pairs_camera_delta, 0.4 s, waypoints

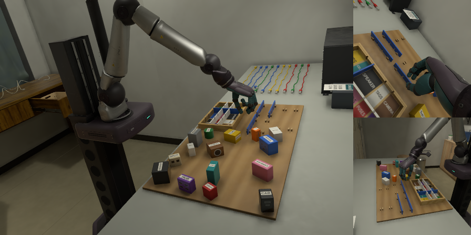R 270 -29 1054, 17 90 41, 98 -11 -16, 12, tips 15 33 124, 24 60 125, 7 61 126, -10 40 66, -21 39 59. Base. Camera 1300, -17 -90 -40

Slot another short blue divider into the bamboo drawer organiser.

position x=+5 y=+22 z=-32 rotation rx=+2.7 ry=+18.6 rz=+8.6 grip=-1 thumb thumb_x=+0 thumb_y=+0 thumb_z=-1 index index_x=+0 index_y=+0 index_z=+0 middle middle_x=+0 middle_y=+1 middle_z=+0 ring ring_x=+0 ring_y=+0 ring_z=+0 little little_x=+0 little_y=+0 little_z=+0
